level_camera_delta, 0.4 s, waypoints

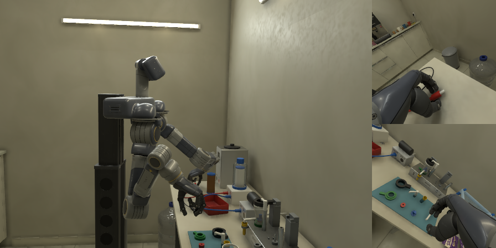R 25 429 1060, 1 100 0, 99 -1 14, 23, tips 15 28 124, 24 66 126, 7 66 125, -10 40 66, -21 40 59. L 73 606 1980, 0 97 23, 98 5 -21, 23, tips 15 -28 124, 24 -66 125, 6 -66 125, -10 -40 66, -21 -39 59. Base. Camera 622, 0 10 99, 100 -2 0

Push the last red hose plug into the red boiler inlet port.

R500500500500500500499t500500500i500500500m500500500l500500500 L499504500500500500477t502481494i499509497m499509497r500500497l501500497 B500500500
